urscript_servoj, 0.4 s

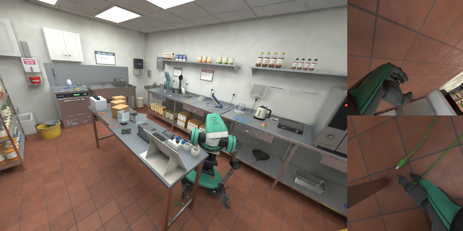R joints 29 5 -13 19 -85 21 -174, 308 -137 89, 10 84 -53, 25 -54 -80, 48, tips 69 87 87, 34 144 97, 6 157 97, -23 145 97, -50 124 82. L joints 27 26 -68 51 -63 -58 -31, 392 336 214, 87 48 7, -7 -2 100, 30, tips 15 -24 124, 21 -69 125, 4 -70 125, -12 -70 122, -28 -72 109. Torso joints 16. Base. Camera 1505 -189 1679, -90 -20 -38, -25 96 9
servoj([0.5059, 0.0799, -0.2336, 0.3256, -1.4800, 0.3621, -3.0300]) # right
rq_move(127) # right
set_thumb([0.069, 0.087, 0.087]) # right
set_index([0.034, 0.144, 0.097]) # right
set_middle([0.006, 0.157, 0.097]) # right
set_ring([-0.023, 0.145, 0.097]) # right
set_little([-0.050, 0.124, 0.082]) # right
servoj([0.4677, 0.4531, -1.1822, 0.8957, -1.0921, -1.0158, -0.5403]) # left
rq_move(174) # left
set_thumb([0.015, -0.024, 0.124]) # left
set_index([0.021, -0.069, 0.125]) # left
set_middle([0.004, -0.070, 0.125]) # left
set_ring([-0.012, -0.070, 0.122]) # left
set_little([-0.028, -0.072, 0.109]) # left
set_torso([0.016])
set_base([0.000, 0.000, 0.0000])

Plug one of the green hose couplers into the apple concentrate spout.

servoj([0.5268, 0.0707, -0.2333, 0.2874, -1.4761, 0.3586, -3.0500]) # right
rq_move(126) # right
set_index([0.035, 0.146, 0.093]) # right
set_ring([-0.023, 0.148, 0.094]) # right
set_little([-0.049, 0.123, 0.082]) # right
set_middle([0.004, -0.070, 0.126]) # left
set_base([0.000, 0.000, 0.0004])
